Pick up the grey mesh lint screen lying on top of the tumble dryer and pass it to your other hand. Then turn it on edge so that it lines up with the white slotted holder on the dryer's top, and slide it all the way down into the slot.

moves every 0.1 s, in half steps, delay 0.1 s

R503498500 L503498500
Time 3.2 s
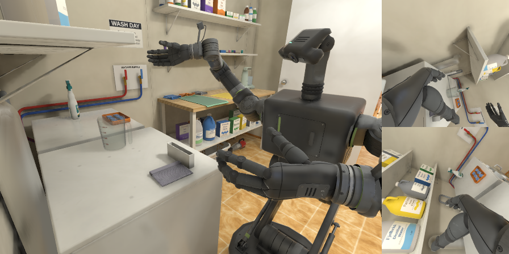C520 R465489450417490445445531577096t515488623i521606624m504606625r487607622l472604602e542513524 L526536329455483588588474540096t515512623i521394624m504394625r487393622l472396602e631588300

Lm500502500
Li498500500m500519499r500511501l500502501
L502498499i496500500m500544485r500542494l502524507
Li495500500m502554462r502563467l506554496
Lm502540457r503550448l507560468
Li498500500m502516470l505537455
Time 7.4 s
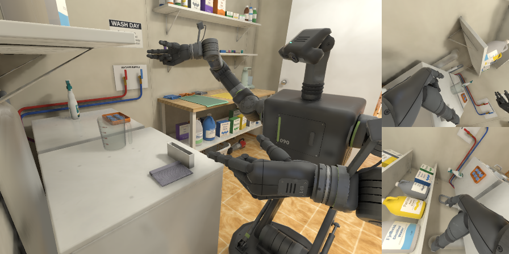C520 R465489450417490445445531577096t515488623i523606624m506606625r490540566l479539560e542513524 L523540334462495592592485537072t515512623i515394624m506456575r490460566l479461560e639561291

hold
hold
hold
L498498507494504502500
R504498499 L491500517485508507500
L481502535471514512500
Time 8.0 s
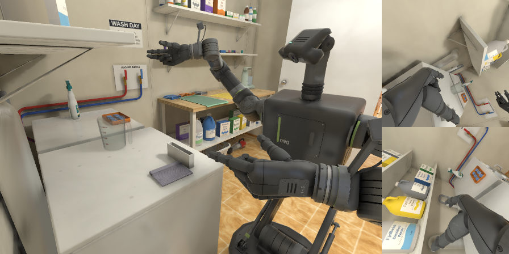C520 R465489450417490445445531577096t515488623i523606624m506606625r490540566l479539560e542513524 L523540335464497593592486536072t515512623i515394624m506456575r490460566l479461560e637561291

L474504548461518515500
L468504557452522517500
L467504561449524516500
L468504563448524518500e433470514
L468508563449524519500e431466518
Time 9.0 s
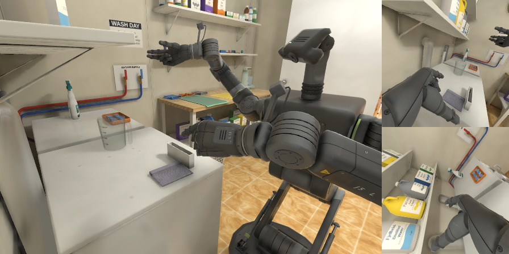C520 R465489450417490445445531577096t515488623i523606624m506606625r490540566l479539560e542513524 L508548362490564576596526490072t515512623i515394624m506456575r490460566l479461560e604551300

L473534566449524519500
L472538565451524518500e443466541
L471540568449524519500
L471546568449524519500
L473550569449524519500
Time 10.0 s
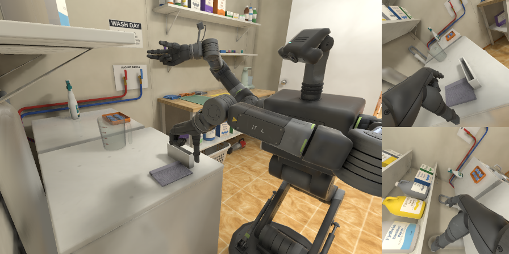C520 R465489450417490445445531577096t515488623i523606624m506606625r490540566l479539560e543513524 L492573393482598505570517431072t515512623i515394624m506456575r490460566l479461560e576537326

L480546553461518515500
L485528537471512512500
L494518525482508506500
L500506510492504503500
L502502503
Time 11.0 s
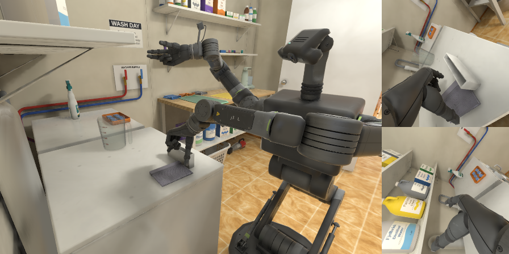C520 R465489450417490445445531577096t515488623i523606624m506606625r490540566l479539560e543513524 L487582402471594481560502420072t515512623i515394624m506456575r490460566l479461560e570536337

hold
L504496499
hold
L504496499
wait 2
L495506491
L488518484500498500500
L479536476500496500500
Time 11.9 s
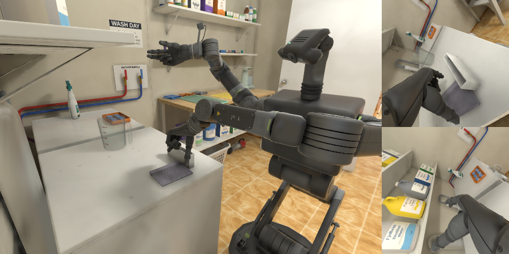C520 R465489450417490445445531577096t515488623i523606624m506606625r490540566l479539560e543513524 L487583402471594481560502420072t515512623i515394624m506456575r490460566l479461560e570537337

L476546476501496502500
L484550482
L495544491498498501500e496542501
L502530499
L504520502
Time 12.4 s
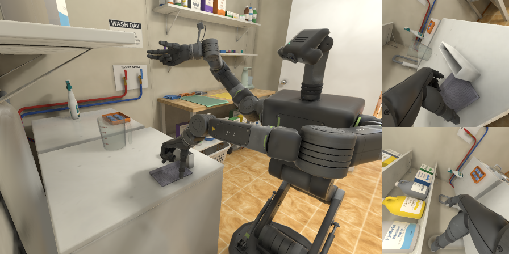C520 R465489450417490445445531577096t515488623i523606624m506606625r490540566l479539560e543513524 L483594397472594480562502421072t515512623i515394624m506456575r490460566l479461560e569546336

hold
hold
hold
L502500499
L502504499t500497501i500502501
Lt500495501i500504501
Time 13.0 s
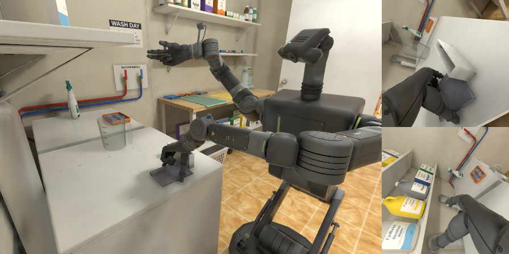C520 R465489450417490445445531577096t515488623i523606624m506606625r490540566l479539560e543513524 L483596398472594480562502421072t515512623i515394624m506456575r490460566l479461560e569547337

Li500505501
Lt501500500i500501500
Lt501494502i500503501m500500499l500500499
Lt501490503i500504501m500500497r500500498l501500497
Lr500500497
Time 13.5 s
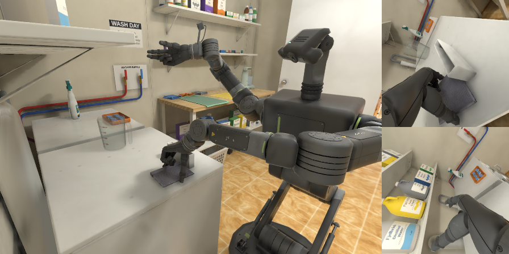C520 R465489450417490445445531577096t515488623i523606624m506606625r490540566l479539560e543513524 L483596398471594480562502421070t515513623i515400626m506456574r490460566l478461559e569547337

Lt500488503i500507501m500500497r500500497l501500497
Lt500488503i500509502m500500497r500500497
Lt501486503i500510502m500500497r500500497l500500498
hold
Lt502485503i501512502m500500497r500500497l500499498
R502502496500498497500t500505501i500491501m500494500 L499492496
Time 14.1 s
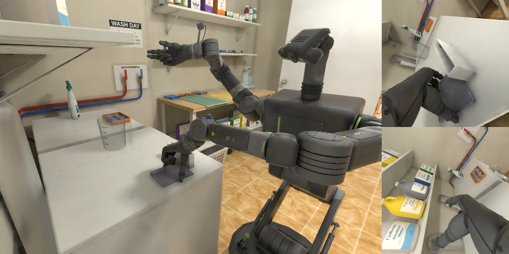C520 R465489450417490445445531577096t515488623i523606624m506606625r490540566l479539560e542513524 L483596398472594480562502422067t514510624i515401626m506456569r490460561l479461555e569547337

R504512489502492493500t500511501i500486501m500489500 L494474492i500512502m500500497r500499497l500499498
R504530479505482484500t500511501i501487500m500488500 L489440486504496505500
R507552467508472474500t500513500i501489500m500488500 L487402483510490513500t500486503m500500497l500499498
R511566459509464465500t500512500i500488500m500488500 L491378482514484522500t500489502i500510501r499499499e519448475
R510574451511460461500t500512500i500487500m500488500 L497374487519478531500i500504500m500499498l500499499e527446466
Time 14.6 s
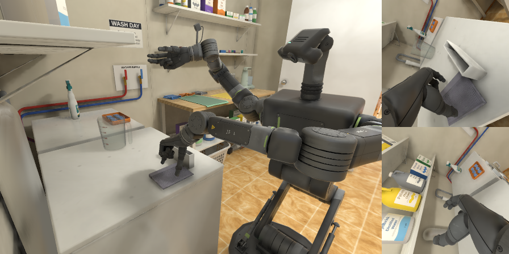C520 R465497445425503434439536571071t515503624i524587625m506591625r490540566l479539560e540518525 L480583395468593482565508424048t516497626i515412627m506456564r490460557l478459552e571540334

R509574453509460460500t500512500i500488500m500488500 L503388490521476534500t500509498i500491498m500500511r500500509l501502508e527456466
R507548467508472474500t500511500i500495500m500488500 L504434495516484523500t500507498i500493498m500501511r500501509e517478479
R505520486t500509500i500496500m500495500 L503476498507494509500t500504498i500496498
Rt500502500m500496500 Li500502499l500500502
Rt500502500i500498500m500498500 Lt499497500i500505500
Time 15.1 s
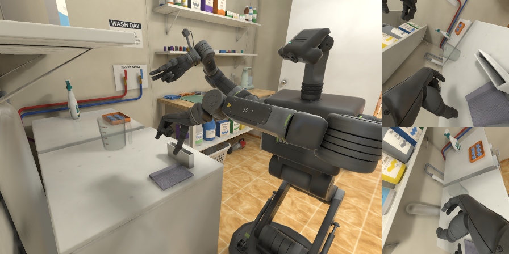C520 R467511437445521420433546558039t515520624i524574625m506575625r490540566l479539560e536523525 L479565394453587488571529435054t516501625i515408625m506457574r490460566l479461559e575535329

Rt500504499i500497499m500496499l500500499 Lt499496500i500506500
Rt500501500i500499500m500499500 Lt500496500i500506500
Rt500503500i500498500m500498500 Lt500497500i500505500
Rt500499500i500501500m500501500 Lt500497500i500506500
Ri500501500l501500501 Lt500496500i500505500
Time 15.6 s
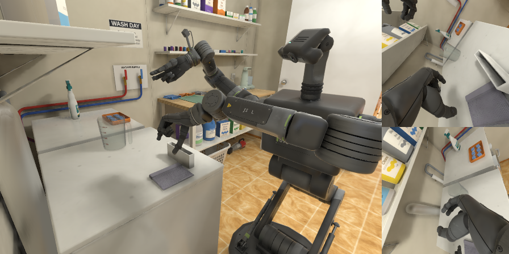C520 R467511437444521420433546558034t515522624i524571625m506571625r490540566l478539559e536523525 L479565394453587488571529435045t515497625i515417625m506457574r490460566l479461560e575535329

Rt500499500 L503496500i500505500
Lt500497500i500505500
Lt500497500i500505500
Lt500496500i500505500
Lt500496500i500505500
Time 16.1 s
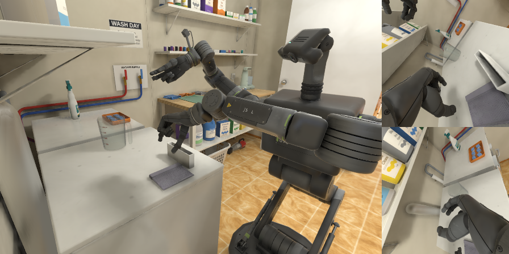C520 R467511437444521420433546558036t515521624i524572625m506573625r490540566l479539560e536523525 L479565394453587488571529435036t515492625i515425625m506457574r490460566l479461560e575535329

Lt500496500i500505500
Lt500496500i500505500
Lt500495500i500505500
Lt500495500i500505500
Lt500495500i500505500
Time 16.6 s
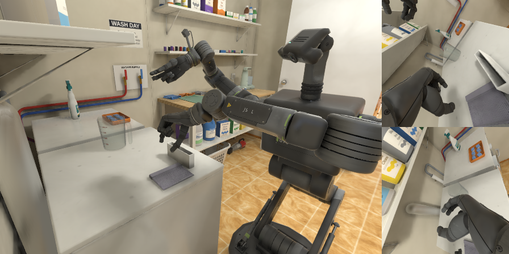C520 R467511437444521420433546558036t515521624i524572625m506573625r490540566l479539560e536523525 L479565394453587488571529435026t515485625i515432625m506457574r490460566l479461560e575535329

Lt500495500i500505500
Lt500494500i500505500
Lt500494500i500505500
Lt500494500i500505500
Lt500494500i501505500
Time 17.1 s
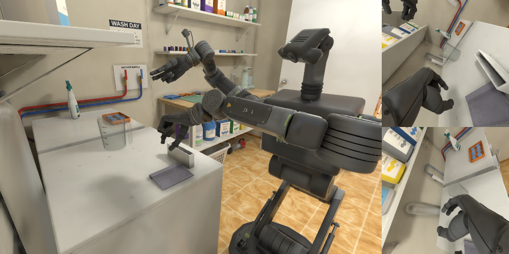C520 R467511437444521420433546558036t515521624i524572625m506573625r490540566l479539560e536523525 L479565394453587488571529435013t515477625i516440626m506457574r490460566l479461560e575535329

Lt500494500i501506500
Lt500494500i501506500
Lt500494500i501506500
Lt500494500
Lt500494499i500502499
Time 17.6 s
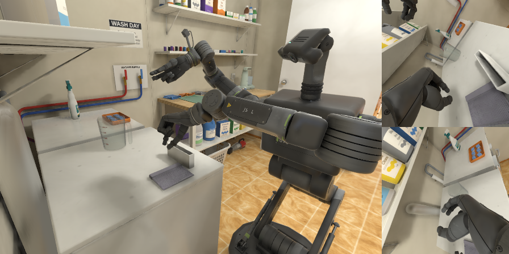C520 R467511437444521420433546558036t515521624i524572625m506573625r490540566l479539560e536523525 L479565394453587488571529435000t515468625i517448626m506457574r490460566l479461560e575535329

L504504499500502497500t500501500i498489500
L504514499499504493500t500509500i497480502
L506526498499506486500t500515500i498479500
L506538498500508477500t500517500i500481499
L509546498500512474500t500518500i500482499
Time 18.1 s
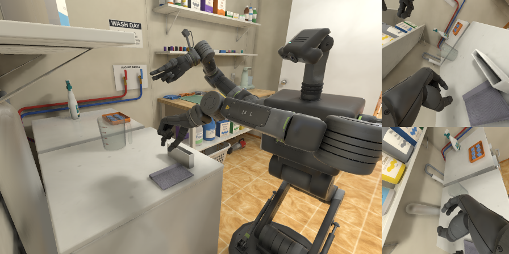C520 R467511437444521420433546558036t515521624i524572625m506573625r490540566l479539560e536523525 L480569393459590489570524433017t515476625i515431626m506457574r490460566l479461560e574537330

L510550500501512472500t500518500i500482500
R503498498 L509550498499512473500t500518500i500483500
L510554500501512472500t500518500i500483500
L509556498500512474500t500517498i500484498
L507558499500508480500e486528524
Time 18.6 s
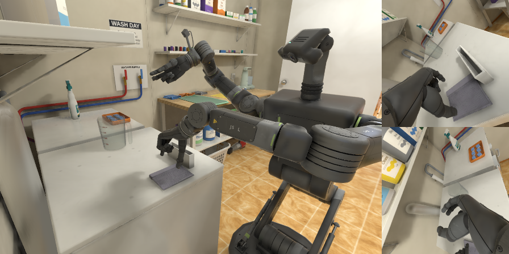C520 R467511437444521420433546558036t515521624i524572625m506573625r490540566l479539560e536523525 L482583393481598493567508426061t515505625i515401626m506457574r490460566l479461560e570545335

L504556499499504488500e491524517
L504548499499502496500e496522508
L504534499
L503522498
L503510500
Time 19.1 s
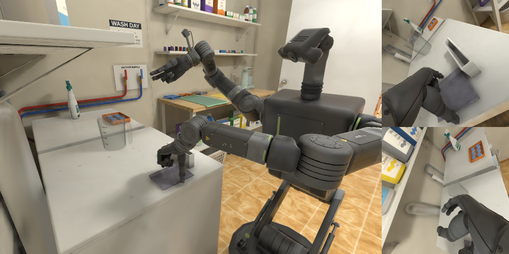C520 R467511437444521420433546558036t515521624i524572625m506573625r490540566l479539560e536523525 L483595393488599493565502424072t515512623i515395624m506457574r490460566l479461560e569550336

hold
L503498500
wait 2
Lt500490502i500504502
hold
Lt500491501i500504501
Lt500495502i500506502
Lt501491502i500511503m500500498r500500498l500500498
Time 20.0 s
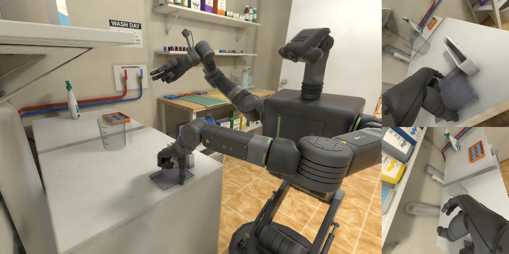C520 R467511437444521420433546558036t515521624i524572625m506573625r490540566l479539560e536523525 L483596393488599493565502424066t515508624i515397624m506457574r490460566l479461560e569550336

Lt501486502i500515503m500500497r500500497
Lm500500497r500500497l501500497
Lt501485503m500500497r500500497
Lm500500497r500500497l501499497
Lm500500497r500500497
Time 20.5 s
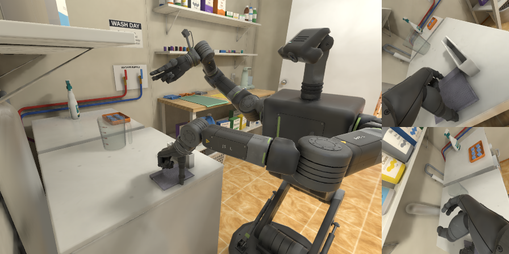C520 R467511437444521420433546558036t515521624i524572625m506573625r490540566l479539560e536523525 L483596393488599493565502424065t515508624i515400625m506457570r490460562l479461556e569550336

hold
Lm500500497r500499497l500500498
L502492499
R503498498500498500500 L502482499m500500497l500500498
R502504493502494496500 L499466498m500500497r500499498l500499498
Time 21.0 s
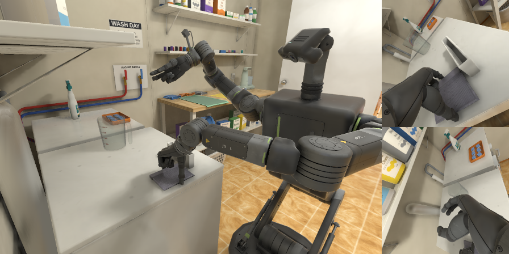C520 R467511437445521420433546558036t515521624i524572625m506573625r490540566l479539560e536523525 L483595393488599493565502424065t515508624i515400625m506456565r490459558l479460553e569550337

R499514486503490490500 L496446495501498502500
R492532471507480482500 L488412491506492508500m500499498r500499499e504456499
R487548457510472477500 L483380488511484517500e511430489
R485558448511466471500 L478364484518476527500r499498499l500499499e521420478
R486562445512464470500 L478368484522470531500
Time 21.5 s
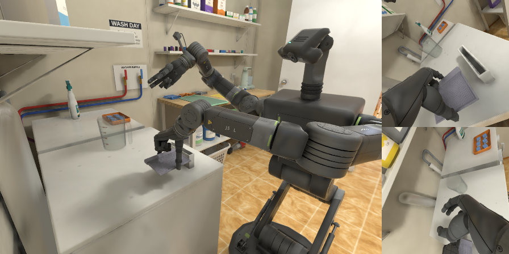C520 R465521429464534413431554549036t515521624i524572625m506573625r490540566l479539560e530524522 L479573391479598497571514431065t515508624i515400625m506455562r490458556l478459551e571538334

R486560445514464469500 L479394483525468536500
R484564444514464469500 L486432485527470538500
R485564441511464469500 L493472481529474538500e528512451
R489566440510464470500 L497502480531478537500e523534452
R498566441510468474500 L502524483528482534500
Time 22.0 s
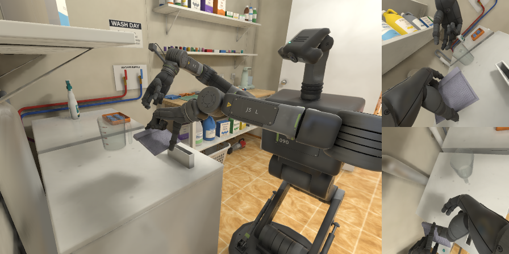C520 R463538415503548412435568534036t515521624i524572625m506573625r490540566l479539560e520517512 L474558387449585510575550457065t515508624i515400625m506455562r490457556l478458550e579535324

R504564444510474480500 L504524489524484532500
R514550456506486488500 L504520492518488524500
R518532471 L501512492512492516500
R516512488 L504502495506496508500
R510504497500500500500 L504500499
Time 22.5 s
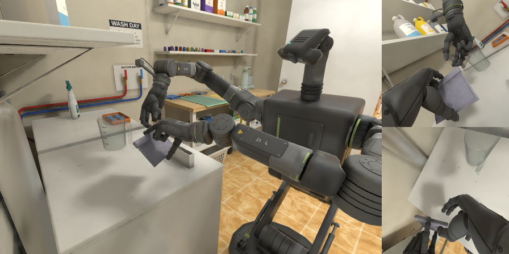C520 R465549405519551416438572530036t515521624i524572625m506573625r490540566l479539560e515514505 L473563385434573517568568472065t515508624i515400625m506455562r490457556l478458550e581554319

hold
hold
hold
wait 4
R504494499
hold
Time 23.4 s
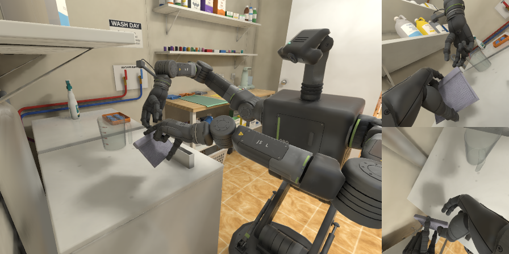C520 R466549405519551416438573530036t515521624i524572625m506573625r490540566l479539560e515514504 L473563385434573516568568472065t515508624i515400625m506455562r490457556l478458550e581555319

hold
hold
R508502497
R511510491
R515518483501502502500
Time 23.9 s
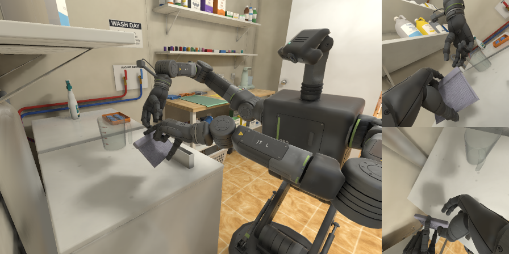C520 R467550404519551416438573530036t515521624i524572625m506573625r490540566l479539560e515514504 L473563385434573516568568472065t515508624i515400625m506455562r490457556l478458550e581555319

R518522478
R521522478503502500500
R519520483t500502500i500498500m500498500
R513512487t500505500i500496500m500496500
R509508493i500496500m500496500
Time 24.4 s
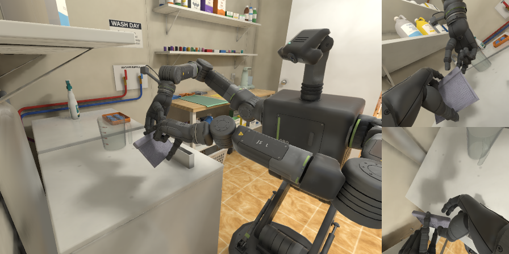C520 R470556400517552416438572532032t515523624i524570625m506571625r490540566l479539560e515511502 L473563385434573516568568472065t515508624i515400625m506455562r490457556l478458550e581555319

R506502495t500502500i500499500m500499500
Rt500507498i499497499m500497499r500501498l500500498
Rt500501500i499500500m501500500r500501500l500500499
Rt500505500i500498500m500498500r500500499l500500499 Lt499485502
R503496500t500498501i501500501r500500501l500500501
Rt500502501i501497501m500496501
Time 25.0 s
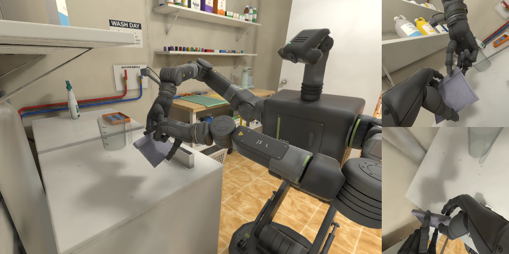C520 R471556399518552416438572532022t515530624i524567625m506567625r490540565l479539559e515511502 L473563385434573517568568472065t514508624i515400625m506455562r490457556l478458550e581555319

Rt500503500i500496500
Rt500504500i500494500m500496500
Rt500504500i500494500m500494500
Rt500504500i500494500
Rt500504500i500494500m500495500
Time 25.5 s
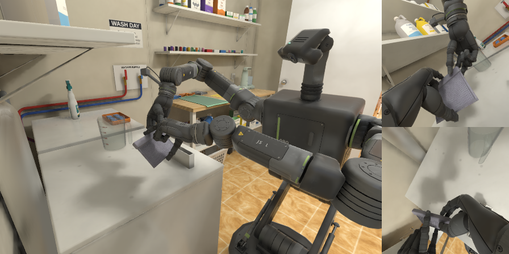C520 R470556399517552416438572532012t515533625i524560626m506560626r490540566l479539560e515511502 L473563385434573516568568472065t514508624i515400625m506455562r490457556l478458550e581555319

Rt500499500i500499500
Rt500507498i499495498m500497498r500500499l500500499 Lt501485503i500511503
Rt501514495i498493497m500495497r500500497l500500497
Rt501519493i498491496m499493496l501500497
Rr500500497
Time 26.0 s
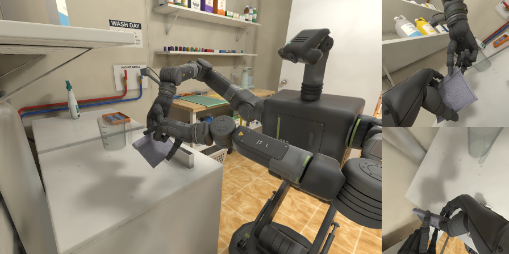C520 R470556399517552416438572532009t516534624i524559626m506558625r490540564l479539557e515511502 L473563385434573517568568472066t514508624i515399625m506455562r490457556l478458550e581555319

Ri498490497r500500497l501501498
Rl500500498
Rt501516495r500500497l500500498
Rr500500497l500500498
hold
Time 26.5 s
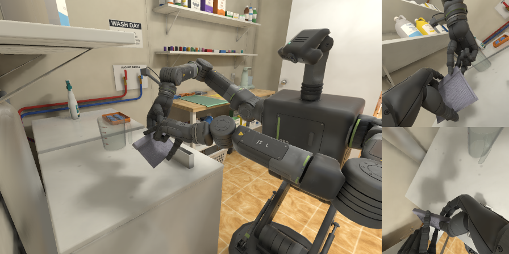C520 R470556399517552416438572532009t515535624i524559626m506558625r491540560l479539554e515511501 L473563385434573517568568472066t514508624i515399625m506455562r490457556l478458550e581555319

Rr500501497l500501498 Lt500492502i500506502
Lt500499500i500499500
L504496499498498501500t500501500
Rr499501499l500501499 Lt500501500i500498500
Lt500501500i500498499
Lt500501499i500497499
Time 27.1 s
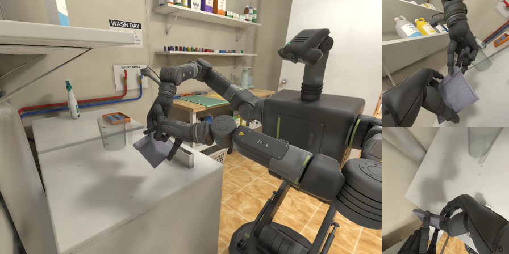C520 R470556399517552416438572532009t515534624i523559626m506558625r490542556l478541551e515511501 L473563385433573515568568472070t515511623i515398625m506455562r490457556l478458550e581555319

Rt502517494m500493497r500502499 L509490498
L520478497t500501500
R505496504500496503500 L535460490t500502500m500500501r500501501l500500501
R506494508498492507500 L547446486t500501500m500501506r500502504l500502504
R509492518497482515500 L550438479m500501508r500501503l501503504e533452467
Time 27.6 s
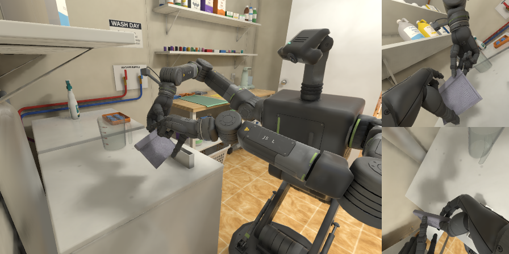C520 R471556400519552417436571530009t515534624i523559626m506558625r490543556l478541551e515512503 L479556383433573515568568472073t515513623i515395624m506456564r490458557l478459552e584551315

R510490530496470524500 L545440480502502499500m500501507r500501506l501501504e532450473
R513488540495460529500 L535452483t500499500i500499500m500500506l501500502e525460480
R514486545493456533500 L523466490l500500502e517476487
R514488545494454535500 L514482495r500500502l500500502e508486494
R513486543494454535500 Lr500500502e503492498
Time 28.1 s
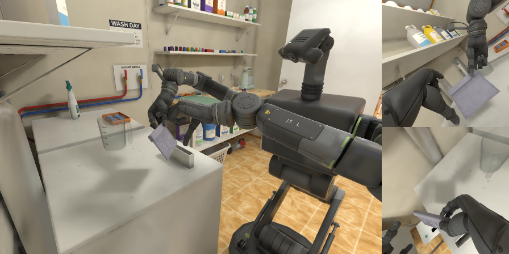C520 R474554410532554422415553502009t515534624i523559626m506558625r490543556l478541551e516534515 L486546380434573517568568472071t515512623i515396624m506457574r490459563l478460557e590543310

R515486542494454535500 Lr500500502l501500502
R516486541494454535500
R517486542494454535500 Lr500501501
R519486544494454535500 Lr500501501l500500501
R519488544494456535500
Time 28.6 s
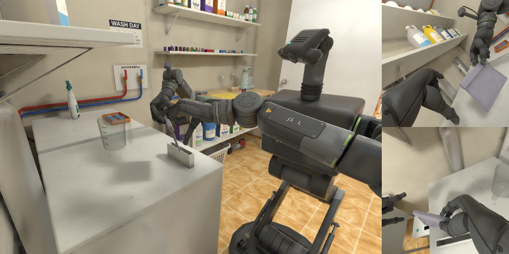C520 R477551421543561434410526465009t515534624i523559626m506558625r490543556l478541551e512567512 L486546380434573517568568472071t515512623i515396624m506457574r490460566l479461559e590542310

R517490545493454536500
R516496541493456533500
R515504536495460529500
R512512526497472522500
R507520512499486511500
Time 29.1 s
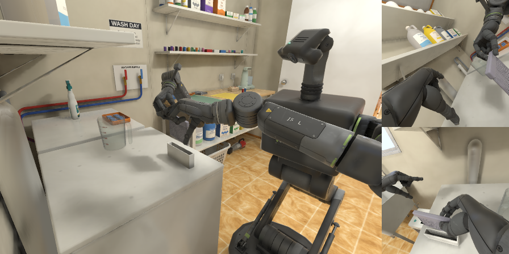C520 R480552431546570445423501436009t515534624i523559626m506558625r490543556l478541551e512579508 L486546380434573517568568472071t515512623i515396624m506457574r490460566l478461559e590542310

R504520502
hold
R503500500
hold
hold
hold
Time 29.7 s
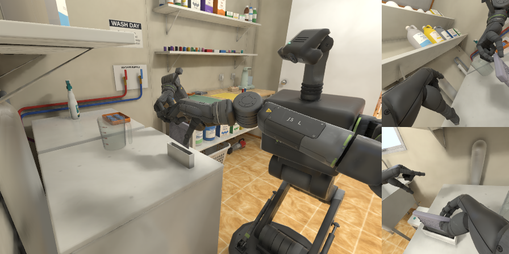C520 R481555431546571446424500435009t515534624i523559626m506558625r490543556l478541551e513582507 L486546380434573516568568472071t515512623i515396624m506457574r490460566l478461559e590542310

R501504502495498496500
R501512502490496490500
R500518503486496488500
R500516503487496490500m500494498
R501516502492498493500
R503516500
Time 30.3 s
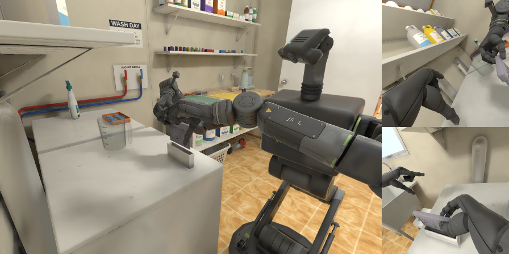C520 R480559431553562442426499433009t515535624i523559626m506559625r490543556l478541551e515589504 L486546380434573516568568472071t515512623i515396624m506457574r490460566l478461559e590542310

R501516502
R501516504
R501518504501500502500
R503522500502500503500
R506530495505500504500
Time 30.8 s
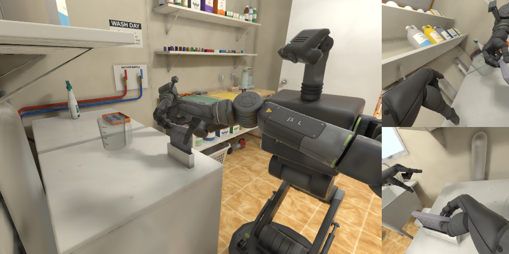C520 R480563432553562442426500433009t515535624i524559626m506559625r490543556l478541551e517592504 L486546380434573516568568472071t515512623i515396624m506457574r490460566l478461559e590542310

R508536494506500505500
R508538494506500505500
R506534495504500505500
R505524496502500503500
R503514498
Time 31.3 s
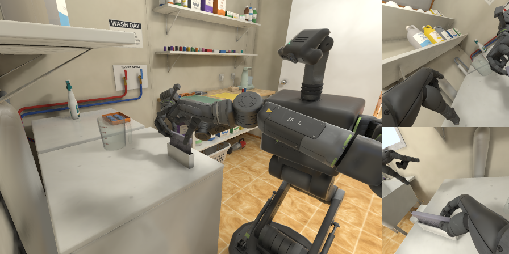C520 R481573431550566445426500433009t515535624i524559626m506559625r490543556l478541551e521597503 L486546380434573516568568472071t515512623i515396624m506457574r490460566l478461559e590542310

R503506500
R503504500
hold
hold
hold
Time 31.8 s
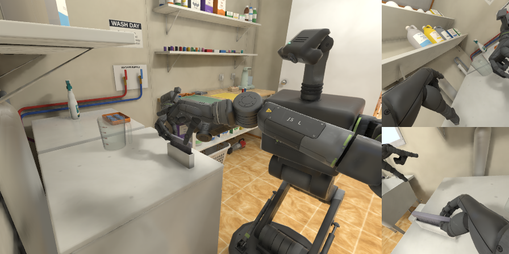C520 R481575431550567445426500433009t515535624i524559626m506559625r490543556l478541551e522598503 L486546380434573516568568472071t515512623i515396624m506457574r490460566l478461559e590542310

Rt502508497i499495498m500496498
Rt501500500i500499500m500499500
Rt500499500i500501500m500501500
Rt500499500i500502500m500502500
Rt500499500i500502500m500503500
Rt500498500i500503500m500503500
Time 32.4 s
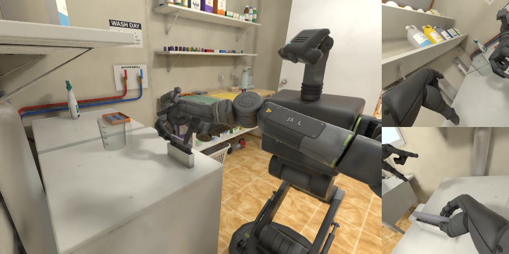C520 R481575431550567445426500433013t515532624i524561626m507561625r490543556l478541551e522598503 L486546380434573516568568472071t515512623i515396624m506457574r490460566l478461559e590542310

Rt500496500i500505500m500505500r500498504l500499502
Rr500499503l501498505
Ri500502499m500502500r500498507
Rr500499504l500499502
R503490500t500496500i500504500m500504500r500500503l500500502
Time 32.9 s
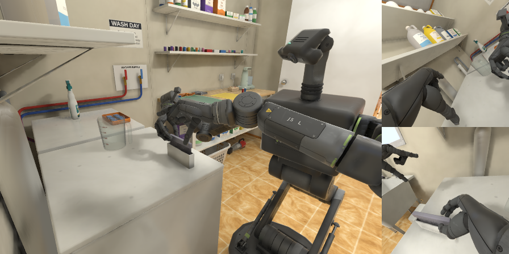C520 R481575431550567445426500433022t515528624i524565625m507566625r490541561l479539556e522598503 L486546380434573516568568472071t515512623i515396624m506457574r490460566l478461559e590542310

R503480500t500490500i500510500m500510500r500500502
R501460504t500489500i500511500m500511500
R498440514m500507500r500500502l500500502
R493428531r500500502
R488428547
